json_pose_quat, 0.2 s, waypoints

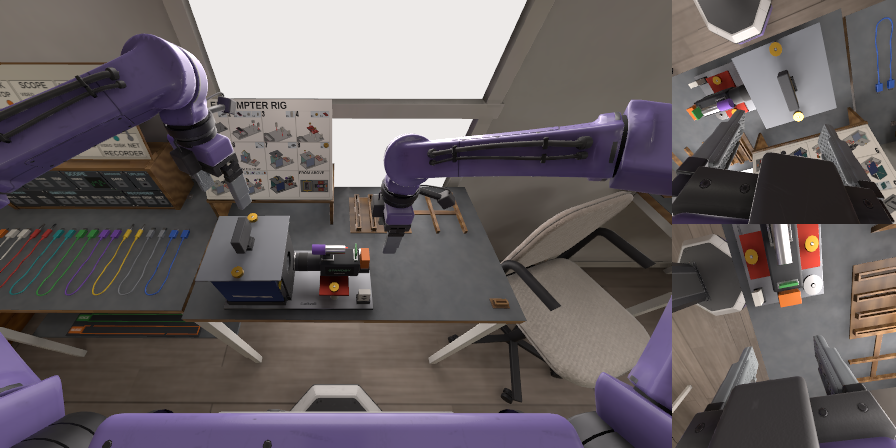R 459 -118 1073, 1 0 -100, 100 0 1, 70. L 479 221 1188, 0 0 -100, 50 87 0, 91. Base. Head 0 52. Camera 126 0 1529, 62 0 -78, 0 -100 0
{"right": {"position": [0.459, -0.118, 1.073], "rotation": [0.001, 0.706, 0.708, 0.004], "gripper": 0.070}, "left": {"position": [0.479, 0.221, 1.188], "rotation": [0.001, -0.259, -0.966, 0.002], "gripper": 0.091}, "base": [0.000, 0.000, 0.000], "head": [0.000, 0.899]}

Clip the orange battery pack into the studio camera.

{"right": {"position": [0.451, -0.130, 1.092], "rotation": [0.000, 0.706, 0.708, 0.000]}, "left": {"rotation": [0.000, -0.260, -0.966, 0.001]}}
